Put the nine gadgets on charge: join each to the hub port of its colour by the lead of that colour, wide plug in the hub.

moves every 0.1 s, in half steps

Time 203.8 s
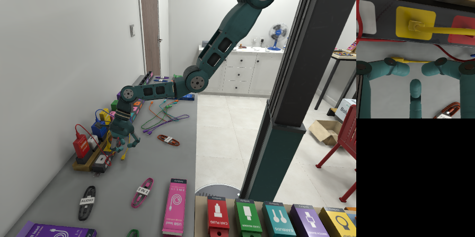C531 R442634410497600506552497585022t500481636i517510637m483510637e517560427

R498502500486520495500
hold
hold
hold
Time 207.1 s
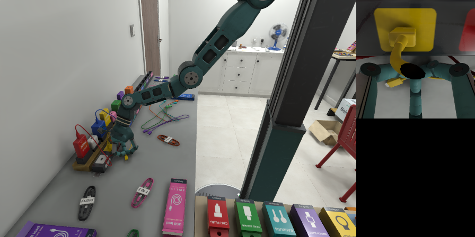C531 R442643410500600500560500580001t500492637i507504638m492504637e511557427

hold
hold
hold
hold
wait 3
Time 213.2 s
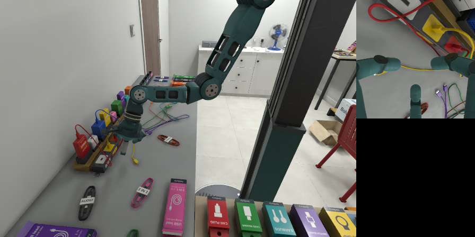C531 R445624403466590529499469595051t500466640i529517641m471517641e529566422

R477476483533424510500t500503497i497498496m503498496
R475474479531424510500m503498496
R475474479529424508500t500506497i495497498m505497498
R475472479528422506500t500508499i497498499m503498499
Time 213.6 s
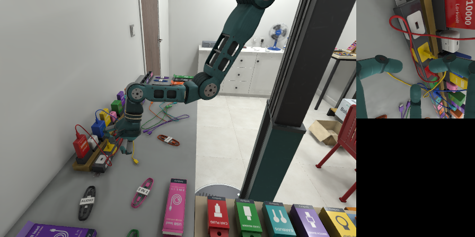C531 R440618399446581523455449573042t500471637i526515637m475515637e527565419

R477472477528422506500t500508500i495497500m505497500
R475472475526422506500t500506500i495497500m504497500
R475472475524420507500t500505500m504498500
R475470475524420505500i495497500m504497500
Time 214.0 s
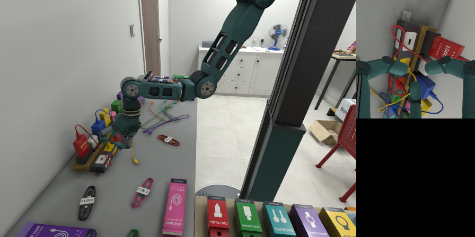C531 R434612394434575503428436528030t500479637i521512637m479512636e523563418

R477470475524420505500i495497500m504497500
R479468475524420503500t500502500m504497500
R479466475522420503500t500500499i497498498m502499499
R480462473520420501500t500503498i495497496m505497497
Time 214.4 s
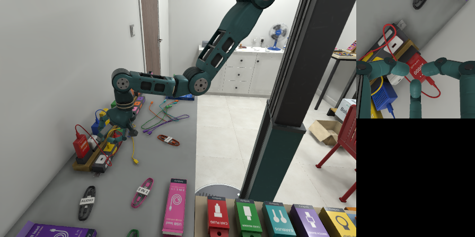C531 R430605388438575478429434476022t500480636i516509636m483510636e517559416

R483464475520422501500t500500499i499499499m501499499
R487468481516436501500t500502499i496498498m504498498
R491478486512452501500t500500501i502501502m499501502
R498488492508474500500t500501500i499499500m501499500
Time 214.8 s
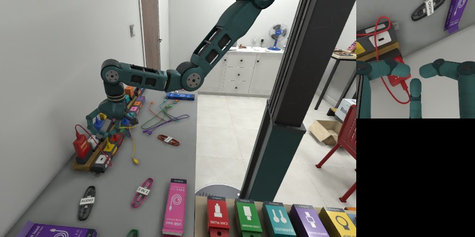C531 R428600384450578462447438442017t500482636i514508635m486508635e510554415

R500494498t500500501i502501502m498501502
hold
Ri502501501
B501500502
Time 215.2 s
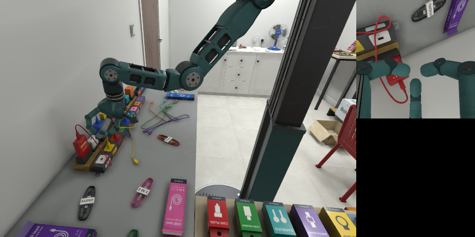C531 R428599384451578463447439441019t500482636i515509636m484509636e510553414

B506500511
B517500528
R498502498 B528501547
B536502560
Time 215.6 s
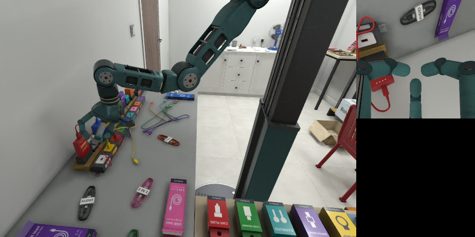C531 R426599372454578458453438437020t500482636i516509636m484509637e505553411

R492506496500498498500 B539502565
B537502559
B530501549
R506498500 B519501532
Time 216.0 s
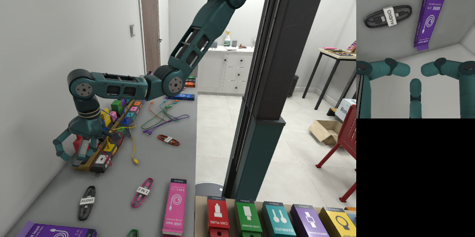C531 R421600351462579451464439430020t500482636i516509636m484509637e493553402

hold
R506494506
R504494506498502502500
hold
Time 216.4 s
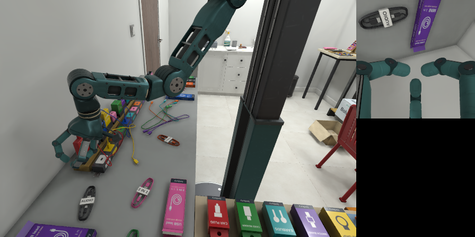C531 R422599350462578451465438430020t500482636i516509636m484509637e492553401

R496502500500500500500
hold
R498502498
hold
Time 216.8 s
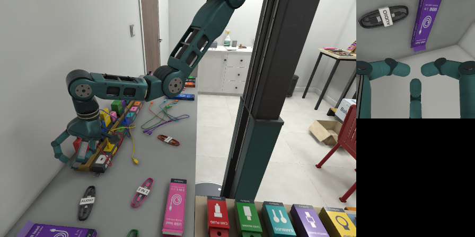C531 R421600350462578451465439430020t500482636i516509636m484509637e492553401

hold
hold
R505504522502486494500
R513510547503470486500
